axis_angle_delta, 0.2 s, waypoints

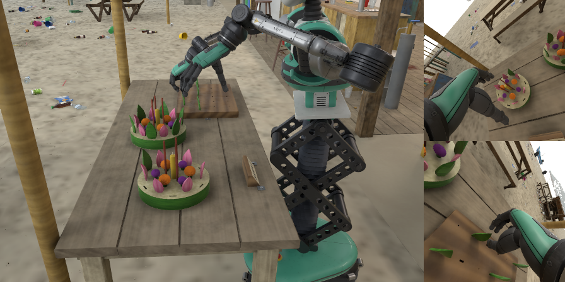R 569 -180 82, -2 -27 -96, 97 22 -9, 23, tips 14 28 125, 24 66 125, 6 66 125, -10 40 66, -22 39 60. L 349 400 281, -1 0 -100, -94 -34 0, 96, tips 15 12 123, 21 -106 124, 4 -106 125, -13 -107 122, -28 -104 102. Base. Camera 167 1363 612, 15 -88 -45, -99 -17 0

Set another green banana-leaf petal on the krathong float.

right position: -0.2 0.1 -1.6; rotation: -0.22 0.98 0.04 0.2; thumb: 0.0 0.0 0.0; index: 0.0 0.0 0.0; middle: 0.0 0.0 0.0; ring: 0.0 0.0 0.0; little: 0.1 0.0 -0.1
left position: 0.0 0.0 0.0
base: 0.0 0.0 0.0
